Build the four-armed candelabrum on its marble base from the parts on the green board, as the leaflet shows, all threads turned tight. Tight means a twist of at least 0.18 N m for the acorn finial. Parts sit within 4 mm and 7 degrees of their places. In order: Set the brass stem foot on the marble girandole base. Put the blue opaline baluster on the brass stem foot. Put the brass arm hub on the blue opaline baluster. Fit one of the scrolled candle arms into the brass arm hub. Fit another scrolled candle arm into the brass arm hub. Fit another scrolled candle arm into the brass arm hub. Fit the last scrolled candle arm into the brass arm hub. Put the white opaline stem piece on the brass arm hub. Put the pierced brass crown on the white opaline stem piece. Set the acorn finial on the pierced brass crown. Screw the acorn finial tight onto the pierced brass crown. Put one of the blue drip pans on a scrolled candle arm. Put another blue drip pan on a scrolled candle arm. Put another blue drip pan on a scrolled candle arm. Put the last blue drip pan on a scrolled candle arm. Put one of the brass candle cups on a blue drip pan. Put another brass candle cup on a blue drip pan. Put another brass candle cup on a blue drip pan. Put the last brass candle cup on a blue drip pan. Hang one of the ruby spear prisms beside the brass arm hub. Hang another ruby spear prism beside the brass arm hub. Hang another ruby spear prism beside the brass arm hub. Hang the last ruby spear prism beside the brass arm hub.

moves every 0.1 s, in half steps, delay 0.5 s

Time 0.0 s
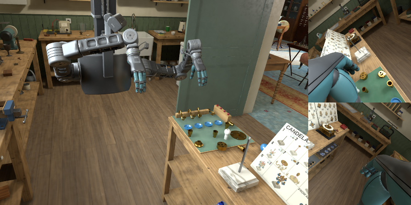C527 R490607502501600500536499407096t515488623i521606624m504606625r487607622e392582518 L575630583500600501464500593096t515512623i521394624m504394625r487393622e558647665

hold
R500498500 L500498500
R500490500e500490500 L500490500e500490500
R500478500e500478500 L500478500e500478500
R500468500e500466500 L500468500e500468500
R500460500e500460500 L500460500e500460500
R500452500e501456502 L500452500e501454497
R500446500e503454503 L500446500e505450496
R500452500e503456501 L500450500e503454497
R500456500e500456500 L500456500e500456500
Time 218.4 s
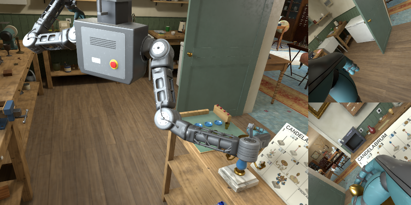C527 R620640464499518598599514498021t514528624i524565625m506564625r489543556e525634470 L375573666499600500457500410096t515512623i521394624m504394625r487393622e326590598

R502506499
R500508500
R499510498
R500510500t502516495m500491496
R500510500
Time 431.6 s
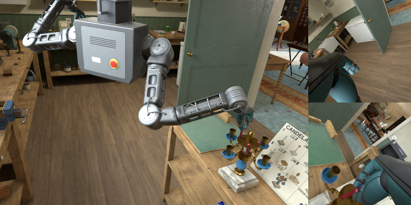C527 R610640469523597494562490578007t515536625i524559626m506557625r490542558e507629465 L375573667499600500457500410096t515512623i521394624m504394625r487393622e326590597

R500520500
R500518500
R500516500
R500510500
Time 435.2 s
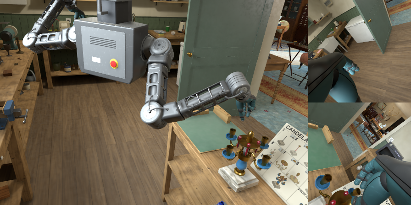C527 R609625469523597495562489578024t515527624i524566626m507566625r490540566e509624460 L375573667499600500457500410096t515512623i521394624m504394625r487393622e326590597

hold
hold
hold
hold
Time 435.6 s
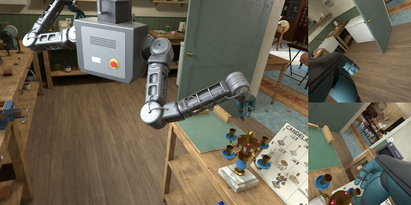C527 R609625469523597495562489578024t515527624i524566626m507566625r490540566e509624460 L375573667499600500457500410096t515512623i521394624m504394625r487393622e326590597

done
